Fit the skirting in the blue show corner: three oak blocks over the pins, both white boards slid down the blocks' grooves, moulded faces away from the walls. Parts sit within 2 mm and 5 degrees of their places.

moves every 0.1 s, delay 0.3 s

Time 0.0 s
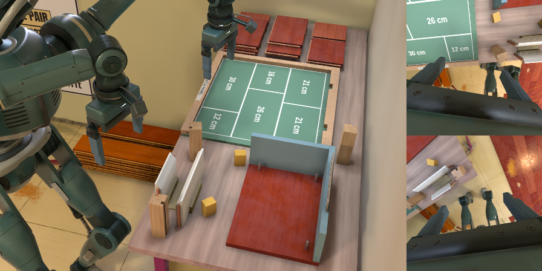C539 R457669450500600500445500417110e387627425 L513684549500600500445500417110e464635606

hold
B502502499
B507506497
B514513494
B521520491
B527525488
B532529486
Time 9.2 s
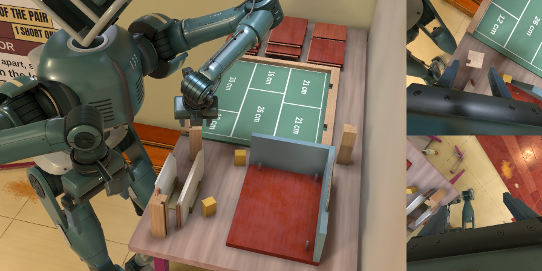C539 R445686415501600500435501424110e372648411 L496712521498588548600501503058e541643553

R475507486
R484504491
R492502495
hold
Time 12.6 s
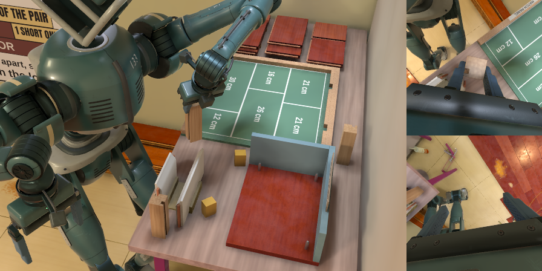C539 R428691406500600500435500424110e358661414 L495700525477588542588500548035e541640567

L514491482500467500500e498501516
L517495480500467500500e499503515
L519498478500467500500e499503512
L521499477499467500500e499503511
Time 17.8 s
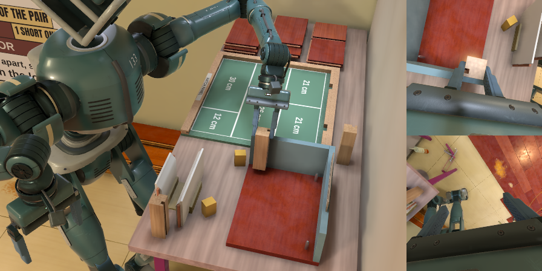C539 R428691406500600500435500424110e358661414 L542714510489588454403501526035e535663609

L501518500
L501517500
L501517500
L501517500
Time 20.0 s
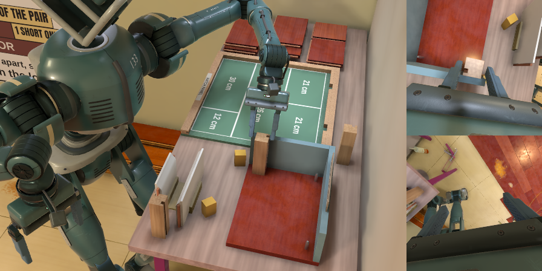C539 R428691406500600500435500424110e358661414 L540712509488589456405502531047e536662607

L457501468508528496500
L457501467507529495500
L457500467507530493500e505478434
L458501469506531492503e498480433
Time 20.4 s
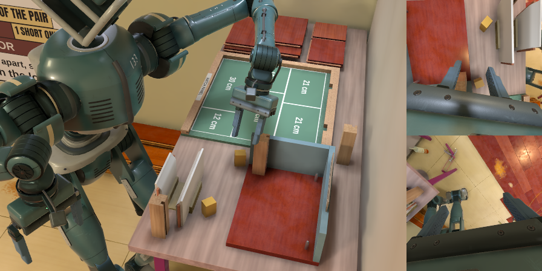C539 R428691406500600500435500424110e358661414 L526709499480593469418502558050e541655594

L459501468505532492500e492483433
L460501468504531492500e486487433
L460500466503530491500e481490435
L460500466502530490503e476493438
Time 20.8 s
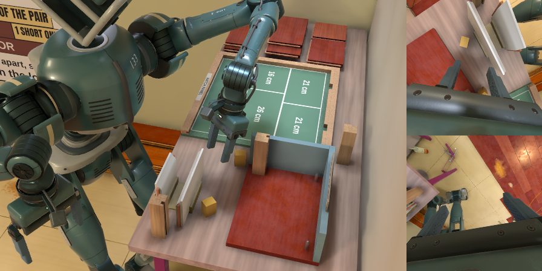C539 R428691406500600500435500424110e358661414 L508709485481597488452501588053e543645565

L460500466501528491500e471495443
L461500466500526492500e468496448
L465500469499521494500e470498458
L471500474499516495500
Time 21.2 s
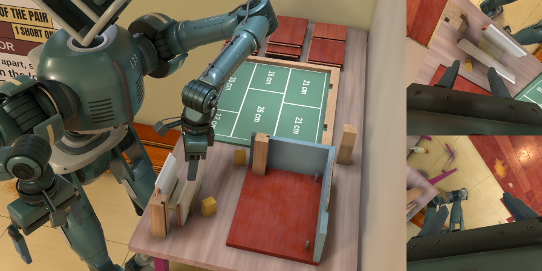C539 R428691406500600500435500424110e358661414 L491709471492600500495500600056e535641538

L479500481499510497500
L486500487499506498500
L494500494499503499500
hold
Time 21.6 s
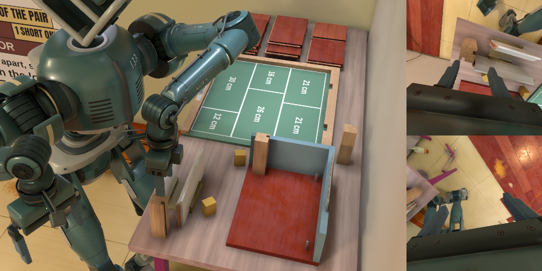C539 R428691406500600500435500424110e358661414 L477709459501600501524499597056e522640519

L500500500
hold
L500501500
L500508500
L500516500500500501500
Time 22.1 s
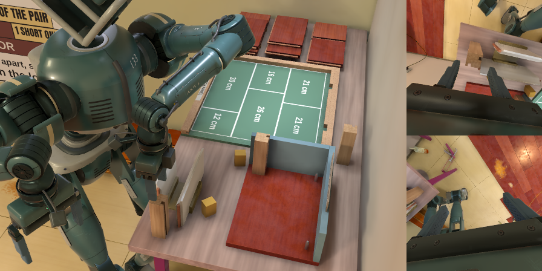C539 R428691406500600500435500424110e358661414 L474709456502600500528500596056e519641515

L499521500e501508496
L500522499500500501497e500508495
L500519500
L500515500
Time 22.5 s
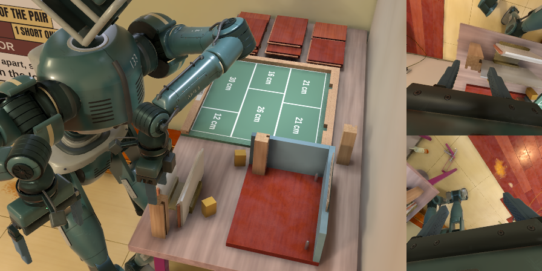C539 R428691406500600500435500424110e358661414 L474715456501600500528500596056e519643514

L500509500
hold
hold
L500500500500500500460
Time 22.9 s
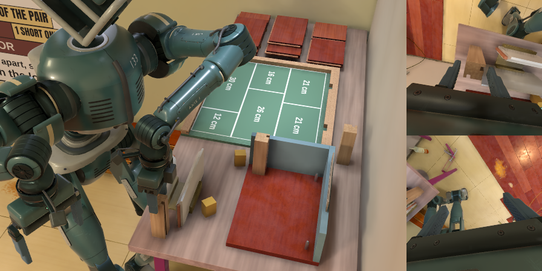C539 R428691406500600500435500424110e358661414 L474721456500600500528500596053e520646513

L500500500500500500460
L500500500500500500460
L500500500500500500461
hold
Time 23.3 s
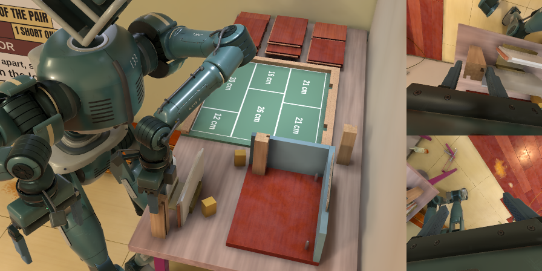C539 R428691406500600500435500424110e358661414 L474721456500600500528500596043e520646513

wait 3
L500491500
L500480500500498500500
L500466500500491500500
L500456500500483500500e493476509
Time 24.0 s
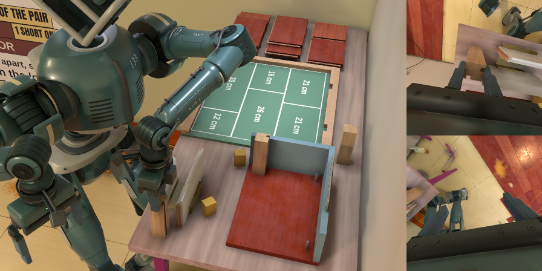C539 R428691406500600500435500424110e358661414 L474721456500600500528500596035e520646513

L502450501500476500500e491471512
L504451502500472500500e491472514
L512460505500469500500e497477517
L522472509500468500500e504483520
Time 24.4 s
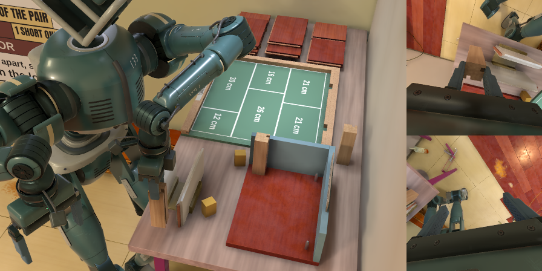C539 R428691406500600500435500424110e358661414 L474708456500600500515500599035e519640516

L532484513500467500500e511488524
L538493515500467500500e514491527
L541498516500467500500e514494527
L541500517501468500500e513495527
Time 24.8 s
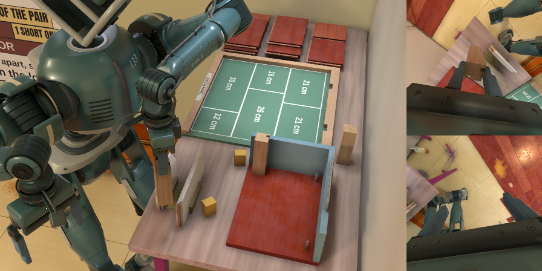C539 R428691406500600500435500424110e358661414 L479691458501600500471500596035e518630523

L541501517501468500500
L540501516500467500500
L539503516500467499500
L538505515500468499500e507498521
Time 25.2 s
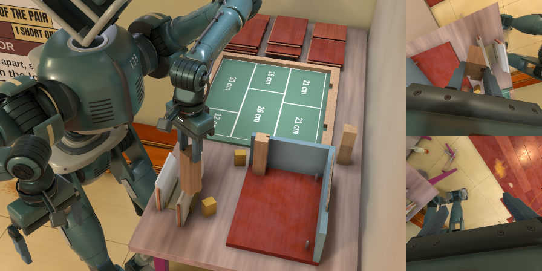C539 R428691406500600500435500424110e358661414 L496690465500600500430500571035e524627535

L538506515500468500500e505498520
L538506515500468500500e506499519
L538508516500468500500e506501517
L539509515500468499500
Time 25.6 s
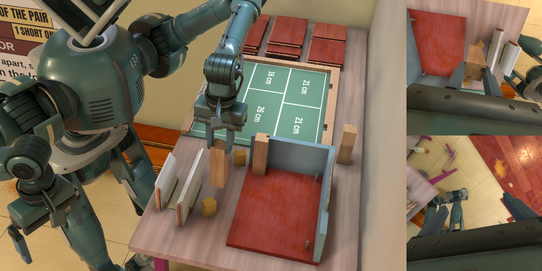C539 R428691406500600500435500424110e358661414 L513691472501600500405501531035e528626545

L539510516501467499500e510509515
L540509516501467500500e513513515
L541510517500468500500e514517515
L543511517500468500500e514519515
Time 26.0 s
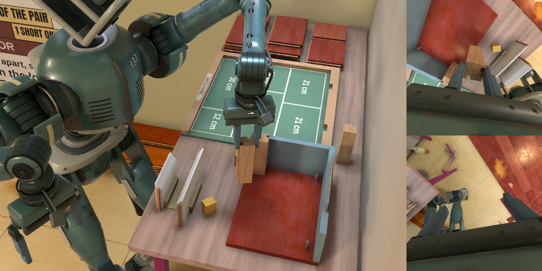C539 R428691406500600500435500424110e358661414 L529694478501600500401501484035e531627552

L545511518500467500500e515522514
L546511519500467500500e513520512
L547512519501469499500e512522511
L546512519501472499500
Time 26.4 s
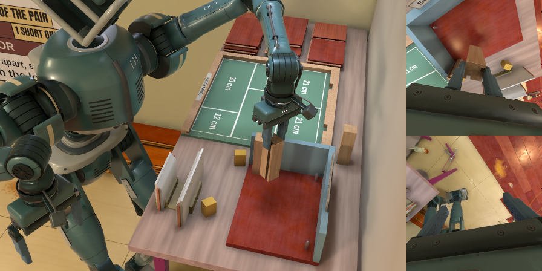C539 R428691406500600500435500424110e358661414 L547699485500600501420501439035e537634559

L541510517500477500500
L534509514500483500500
L522509508500490499500
L512509504500495499500
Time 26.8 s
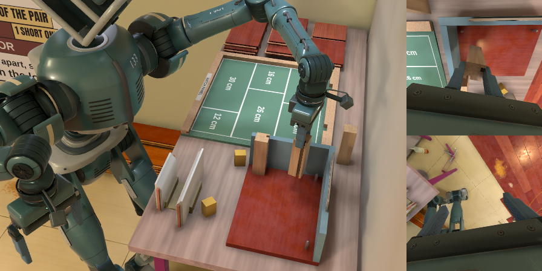C539 R428691406500600500435500424110e358661414 L567704493500600502455502410035e542643563

L505506502
L501502501500499500500
hold
hold
